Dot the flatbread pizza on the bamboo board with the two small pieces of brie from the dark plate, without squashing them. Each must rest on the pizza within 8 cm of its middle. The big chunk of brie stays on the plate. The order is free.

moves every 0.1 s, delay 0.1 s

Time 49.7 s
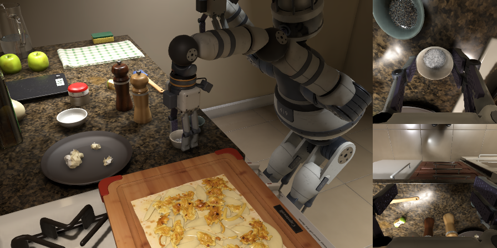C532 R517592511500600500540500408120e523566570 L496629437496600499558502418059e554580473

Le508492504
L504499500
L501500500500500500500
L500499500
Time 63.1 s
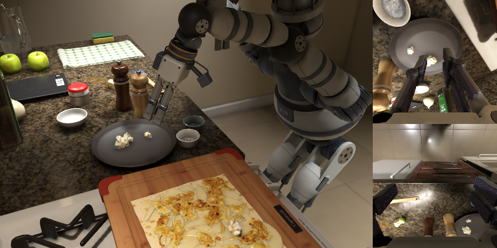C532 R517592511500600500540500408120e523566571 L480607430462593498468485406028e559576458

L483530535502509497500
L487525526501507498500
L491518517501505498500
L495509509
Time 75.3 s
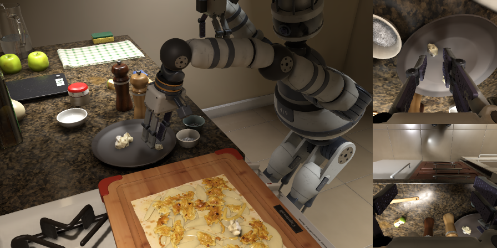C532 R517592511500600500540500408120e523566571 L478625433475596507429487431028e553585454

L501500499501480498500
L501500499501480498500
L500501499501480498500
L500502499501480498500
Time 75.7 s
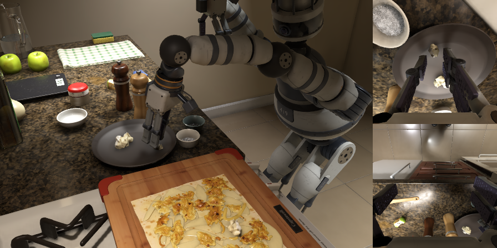C532 R517592511500600500540500408120e523566571 L478625433476597502450489414028e553585456

L501504499501483498500
L501508499501489497500
L500511499501496497494
L499509499
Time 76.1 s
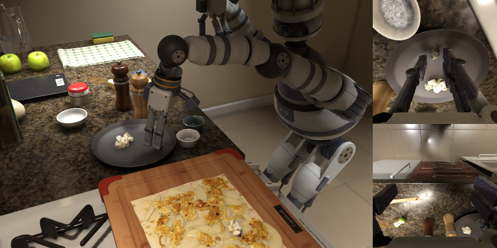C532 R517592511500600500540500408120e523566571 L479627432479598498471492405028e552586457

L500505500
hold
hold
hold
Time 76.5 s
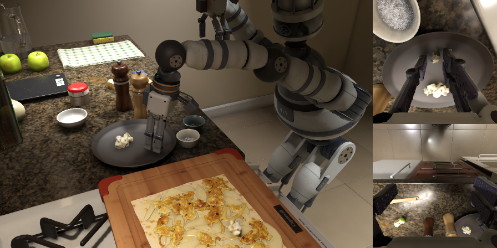C532 R517592511500600500540500408120e523566571 L479629432481598498471493405024e551588457

L500500499500500500493
hold
L500499500499500500497
L500497501499500501500
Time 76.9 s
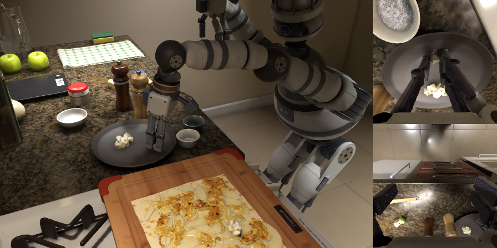C532 R517592511500600500540500408120e523566571 L479629432481598499471493405015e551588456

L500493501
L500488500500500502500
L500486499499500503500
L500485500
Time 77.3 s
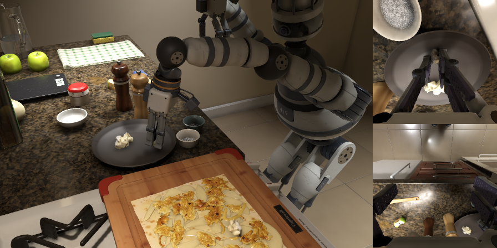C532 R517592511500600500540500408120e523566571 L479627432479598498471492405013e552587457

L500487501499500502500
L500493500
hold
hold
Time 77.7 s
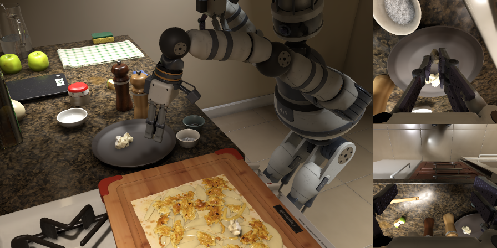C532 R517592511500600500540500408120e523566571 L479622432477597496471490405013e553585457

L502493496500499502500
L503485491499498504500
L506472484498497506500
L508465477497496507500
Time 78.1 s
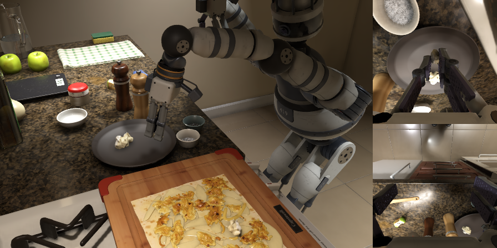C532 R517592511500600500540500408120e523566571 L479619431474597496473489404013e554582458

L511462468497496509500e513485492
L513466461496495509500
L514476456496490509500
L513487455497485509500
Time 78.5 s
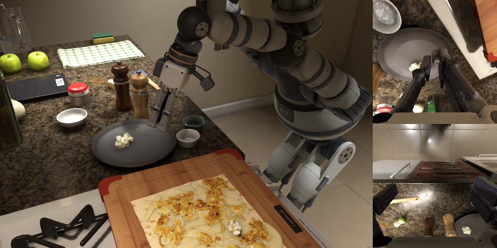C532 R517592511500600500540500408120e523566571 L483605419464593490480482404013e559577454

L514494451497483509500
L516497446497483508500
L517499442497483508500
L517500442497483508500
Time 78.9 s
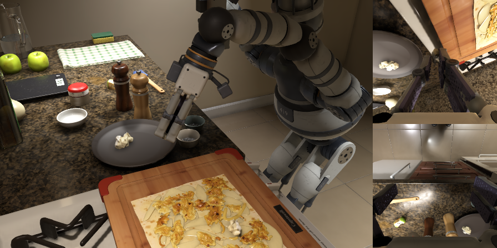C532 R517592511500600500540500408120e523566571 L489601400457588478502477403013e565572451

L517500443496484508500
L517500443496484508500
L517500441497483508500
L516500443497483507500
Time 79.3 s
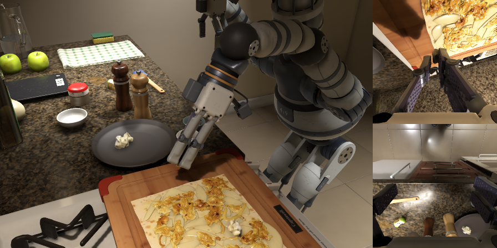C532 R517592511500600500540500408120e523566571 L496601378454582465526475407013e568573444

L514504451497485506500
L511508462498488505500
L507515475500492502500
L503520485502496499500
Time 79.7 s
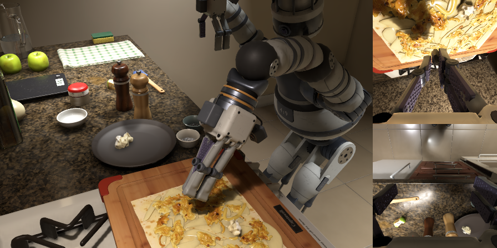C532 R517592511500600500540500408120e523566571 L502602358455577454546476414013e569579434

L500521493502499498500
L500517497502500498516
L500509500
hold
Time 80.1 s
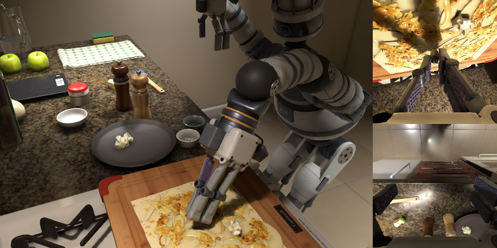C532 R517592511500600500540500408120e523566571 L503610354458579455548478415013e569583430

hold
hold
hold
hold
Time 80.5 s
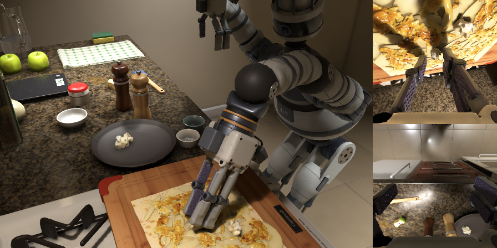C532 R517592511500600500540500408120e523566571 L503611354458579455548478415029e568583430

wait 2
L500492500499500501500
L499483502498501502500
L497476510497502502500
L493476521498504501503
